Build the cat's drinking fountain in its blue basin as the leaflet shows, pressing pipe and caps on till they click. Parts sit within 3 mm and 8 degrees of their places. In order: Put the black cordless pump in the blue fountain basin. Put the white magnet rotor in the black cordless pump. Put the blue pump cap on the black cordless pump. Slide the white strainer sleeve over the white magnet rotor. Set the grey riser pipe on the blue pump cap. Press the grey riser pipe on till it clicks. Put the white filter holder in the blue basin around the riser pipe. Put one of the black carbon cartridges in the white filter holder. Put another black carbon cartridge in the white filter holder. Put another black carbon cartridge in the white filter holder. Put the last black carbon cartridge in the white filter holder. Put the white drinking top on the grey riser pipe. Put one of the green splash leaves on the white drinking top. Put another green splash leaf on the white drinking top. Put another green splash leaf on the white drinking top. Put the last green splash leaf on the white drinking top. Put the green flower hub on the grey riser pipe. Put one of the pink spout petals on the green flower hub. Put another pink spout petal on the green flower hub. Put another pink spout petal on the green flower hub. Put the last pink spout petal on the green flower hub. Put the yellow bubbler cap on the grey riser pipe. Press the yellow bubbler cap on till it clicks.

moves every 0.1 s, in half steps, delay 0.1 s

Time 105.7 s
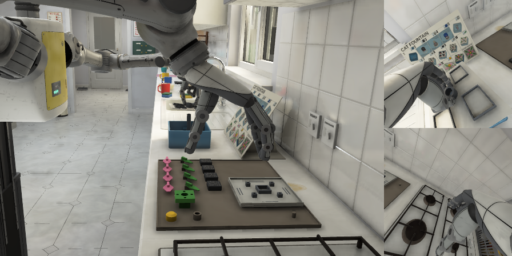C515 R515542389500600500600500492104t509490633i525612635m506613635r489613631e409480360 L498571640490599490401489491022t515468634i526430635m507431635r489453560e391529662

Lt502473490
Lt502473490
Lt502473490
L498502500500502500500t502473490
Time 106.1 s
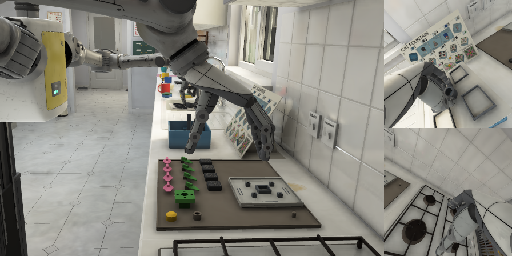C515 R515543388500600500600500492104t509490633i525612635m506613635r489613631e409480360 L498571639490599490401489491022t516468633i526430635m507431635r489453560e391529662

L498510500498504498500t502472490
L500514498498506498500t502472490
L500516498498508498500t502472490
L500514498498506498500t502473490
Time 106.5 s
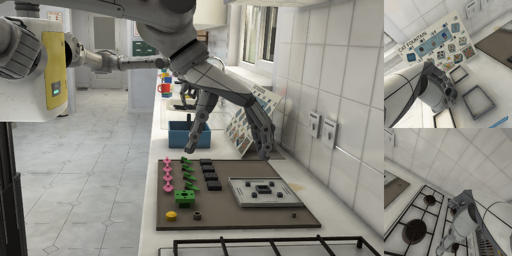C515 R515543389500600500600500492104t509490633i525612635m506613635r489613631e409480360 L498574639491599490401490495022t516468634i526430635m507431635r489453560e391531661

L498514500t502473490
L498510500t502473490
L496506499t502472490
L496504499t502472489
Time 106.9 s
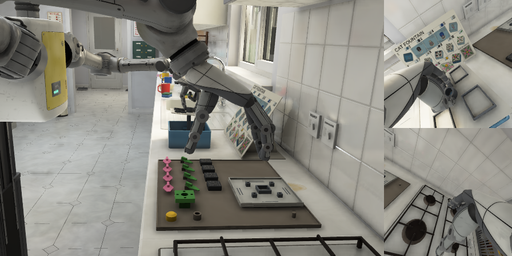C515 R515543389500600500600500492104t509490633i525612635m506613635r489613631e409480360 L499577639491599489400491496022t516468633i526430635m507431635r489453560e391532661

L498502500t502472489
L494502497t502472490
L489500490t502472489
L486498488502500498500t502472489
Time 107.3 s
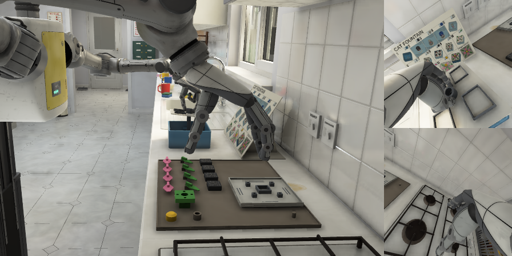C515 R515543389500600500600500492104t509490633i525612635m506613635r489613631e409480360 L498578638491599489400491496022t516468633i526430635m507431635r489453560e390533661

L489498490509500493500t502472489
L495500495512500490500t502472489
L500504500514500488500t502472489i498517494
L501502504512500490500t502472490
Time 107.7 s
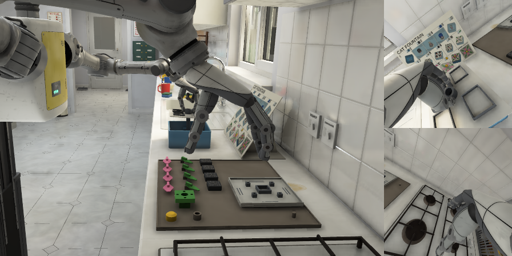C515 R515543389500600500600500492104t509490633i525612635m506613635r489613631e409480360 L497578638498600497400498496022t516468633i526430635m507431635r489453560e387534661

Lt502472490
L498498500t502472489
Lt502473490i497516495
Lt502473490
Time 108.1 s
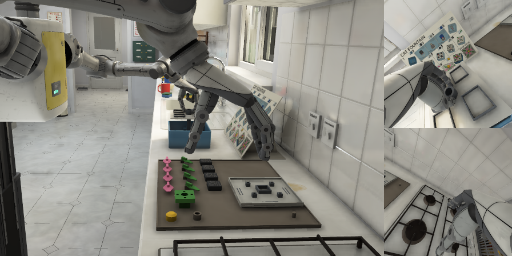C515 R515543389500600500600500492104t509490633i525612635m506613635r489613631e410480360 L497579638500600500400500496022t516468633i526430635m507431635r489453560e387535661

Lt502473490
L498498500t502473490
L500498498t502474491m499511496
Lt501474491i497515495
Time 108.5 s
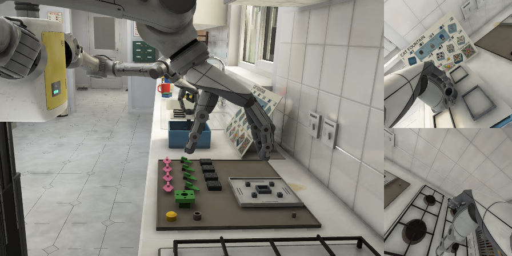C515 R515543389500600500600500492104t509490633i525612635m506613635r489613631e410480360 L498579638500600500400500496022t516468633i526430635m507431635r489453560e387535661

Lt501474491
Lt501474491
Lt501474491
L496498499t501474491
L498512502t501474491
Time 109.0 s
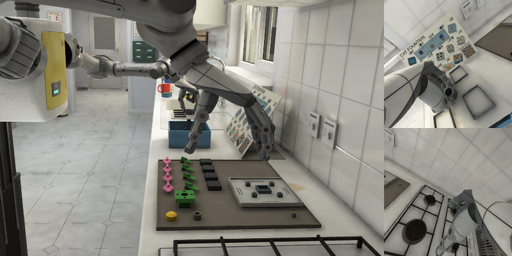C515 R515543389500600500600500492104t509490633i525612635m506613635r489613631e409480360 L498579638500600500400500496022t515468634i526430635m506431635r489453560e387535661

L497528504500502498500t501474491
L497536504t501474490
L498536502t501474490
L498532500497500504500t501473490i498516494
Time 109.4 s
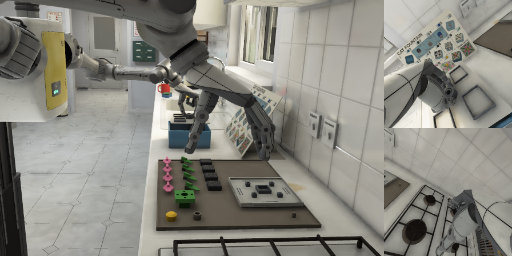C515 R515543389500600500600500492104t509490633i525612635m506613635r489613631e409480360 L498586638501600499400501497022t516468633i526430635m506431635r489453560e386540659

L496524499495500505500t501472490i498517494m500512495
L498516500t501471489
L498512500t501471489i497517494
L496506499t501471489
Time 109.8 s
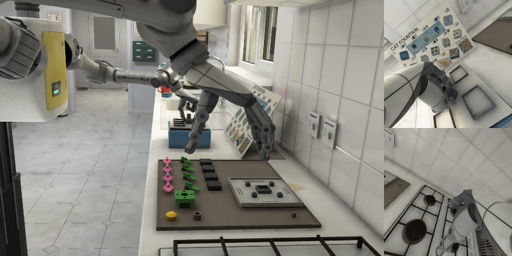C515 R515543389500600500600500492104t509490633i525612635m506613635r489613631e410480360 L498590638498600497400498497022t516468633i526430635m507431635r489453560e387542659

L496502499t501472489
L500500502t501472490
L503500507t501472490
L503502505500500498500t501472489
